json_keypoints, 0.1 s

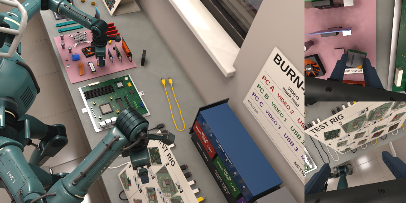R 446 -401 363, 18 -1 -98, -3 -100 0, 110. L 435 301 47, 0 0 -100, -16 -99 0, 33. Base. Camera 296 -757 1170, 23 55 -80, 96 -25 11
{"right": {"points": [424.6, -399.4, 481.2, 447.9, -335.6, 362.8, 443.4, -465.6, 363.3]}, "left": {"points": [434.8, 301.3, 167.2, 430.5, 274.9, 47.3, 439.0, 327.6, 47.2]}, "base": [0.0, 0.0, 0.000]}

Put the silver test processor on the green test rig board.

{"right": {"points": [424.8, -399.9, 480.6, 448.0, -336.1, 362.2, 443.5, -466.0, 362.6]}, "left": {"points": [431.1, 239.9, 182.5, 426.5, 231.1, 62.4, 434.9, 249.6, 62.5]}, "base": [-0.1, 0.0, 0.000]}
